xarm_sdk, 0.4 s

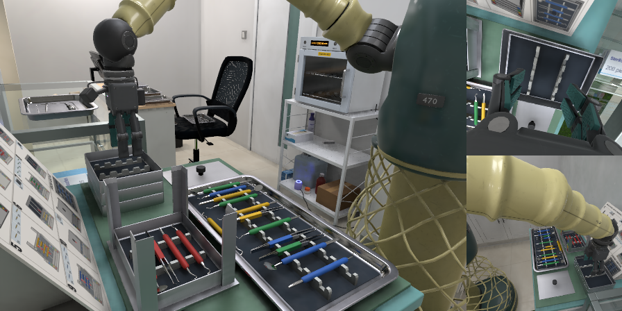R 799 -452 128, 0 1 -100, -24 -97 -1, 78. Camera 1110 223 375, -66 -67 -35, -72 69 3
arm.set_servo_cartesian([799.1, -452.0, 128.2, -179.4, 0.2, -13.7])
arm.set_gripper_position(593)

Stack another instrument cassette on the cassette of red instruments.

arm.set_servo_cartesian([798.8, -451.3, 119.7, -180.0, 0.0, -12.2])
